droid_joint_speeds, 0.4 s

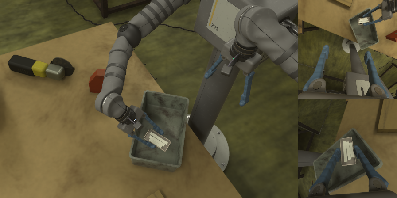R joints 63 7 -68 58 -109 104 -89, 514 98 873, -45 55 -70, 89 29 -35, 46. L joints 115 52 -77 123 -110 137 -151, 358 211 1192, 0 0 -100, 6 -100 0, 124. Camera 954 470 1898, -42 -42 -80, -77 63 8

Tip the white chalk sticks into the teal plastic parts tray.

[-0.01, 0.00, 0.01, 0.00, 0.00, 0.00, 0.10, 0.64, 0.00, 0.00, 0.00, 0.00, 0.00, 0.00, 0.00, 0.00]
